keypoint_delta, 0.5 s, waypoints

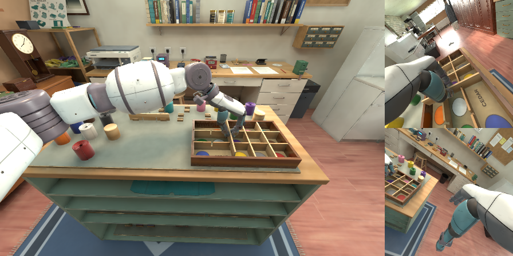R 579 94 209, 0 100 0, 7 0 100, 119, tips 21 -14 152, 30 130 154, 6 130 155. L 148 355 430, 10 99 -3, -100 10 -1, 1, tips 21 -46 153, 29 -66 155, 5 -68 154. Base. Head 4 38. Camera 430, 0 61 79, 100 0 0

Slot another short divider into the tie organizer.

Rt500500500i500500500 L500514500505500500496501500t501490497i500508497m500502499 B500500500 E499500
